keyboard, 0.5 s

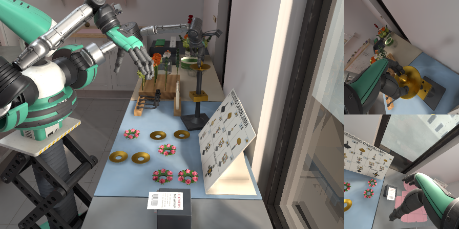R -118 273 809, -1 100 0, 94 1 -34, 96, tips 15 -12 123, 21 106 124, 4 106 125, -13 107 122, -28 104 102. L 140 400 1318, 2 100 3, -21 3 -98, 38, tips 15 -21 124, 24 -73 126, 6 -73 125, -10 -40 66, -21 -39 59. Base. Camera 743, 0 46 89, 100 -1 0

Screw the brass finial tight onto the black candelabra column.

L> w1 e2 x13 thumb 0 -4 0 index 0 1 0 middle 0 6 0
